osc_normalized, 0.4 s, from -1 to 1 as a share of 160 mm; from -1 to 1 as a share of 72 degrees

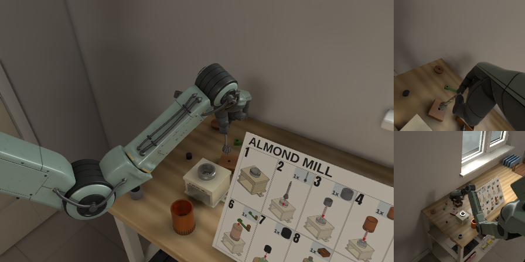R 683 -282 163, 8 2 -100, 99 10 8, 0, tips 22 44 128, 25 64 131, 8 52 77, -13 50 68. Camera 24 -589 727, 66 42 -62, 49 -87 -6

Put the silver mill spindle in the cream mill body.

[-0.399, 0.034, 0.267, 0.000, 0.002, -0.102, 1.00, 0.000, 0.000, 0.000, 0.000, 0.000, 0.000, 0.000, 0.014, -0.007, 0.000, 0.012, -0.004]
